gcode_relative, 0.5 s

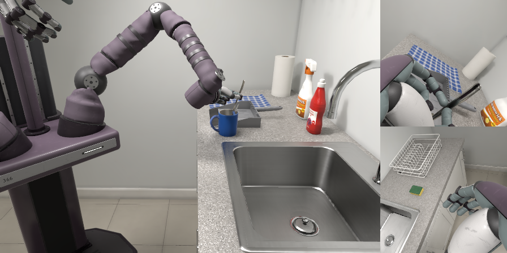R 460 -16 1386, 22 72 -66, 75 -56 -36, 114, tips 15 -24 137, 21 109 141, 4 109 141, -13 110 136, -28 111 118. L 416 641 1073, 40 86 -31, 91 -43 0, 0, tips 17 -31 122, 18 -50 123, 7 -37 68, -9 -35 59, -23 -35 53. Camera 1041 -229 1383, -67 63 -39, 69 72 -1

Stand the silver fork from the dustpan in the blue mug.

T2 G91 G1 X-0.4 Y-1.1 Z-17.4
